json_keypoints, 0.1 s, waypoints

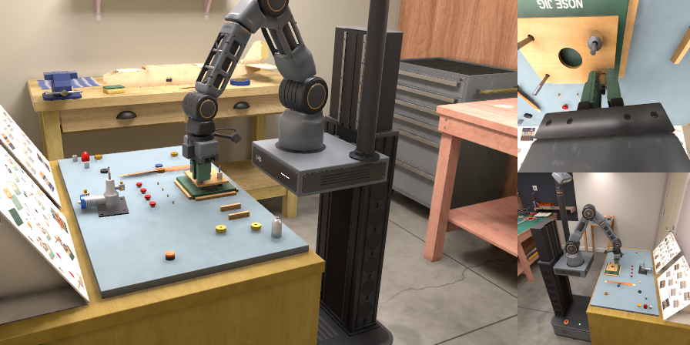R 419 84 75, 0 0 -100, -16 99 0, 13. Base. Camera 852 1285 550, -42 -84 -34, -90 44 2
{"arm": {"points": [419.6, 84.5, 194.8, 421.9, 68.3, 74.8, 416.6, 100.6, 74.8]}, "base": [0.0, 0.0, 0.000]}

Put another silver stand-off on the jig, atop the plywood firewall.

{"arm": {"points": [419.8, 84.8, 188.0, 421.1, 74.4, 68.1, 417.8, 94.6, 68.0]}, "base": [0.2, 0.0, 0.001]}
